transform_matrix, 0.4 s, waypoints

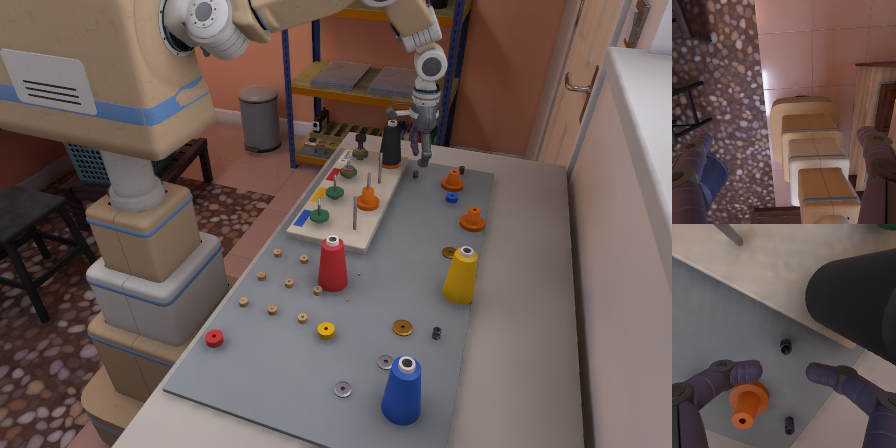R 284 -619 920, -1 0 -100, 90 44 -1, 34, tips 0 -26 130, 0 25 131. L 455 133 1057, 0 0 -100, 0 -100 0, 126, tips 0 75 146, 0 -74 147. Base. Camera -722 -784 1480, 75 28 -60, 35 -94 0
right matrix: -0.438 0.899 -0.011 0.284 0.899 0.438 0.004 -0.619 0.008 -0.008 -1.000 0.920; gripper: 0.034; thumb: 0.000 -0.026 0.130; index: 0.000 0.025 0.131
left matrix: 1.000 -0.003 0.004 0.455 -0.003 -1.000 0.001 0.133 0.004 -0.001 -1.000 1.057; gripper: 0.126; thumb: 0.000 0.075 0.146; index: 0.000 -0.074 0.147
base: 0.000 0.000 0.000

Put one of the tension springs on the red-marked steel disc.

right matrix: -0.437 0.900 0.002 0.284 0.900 0.437 -0.001 -0.618 -0.002 0.001 -1.000 0.898; gripper: 0.035
left matrix: 1.000 -0.004 0.004 0.455 -0.004 -1.000 0.001 0.134 0.004 -0.001 -1.000 1.057
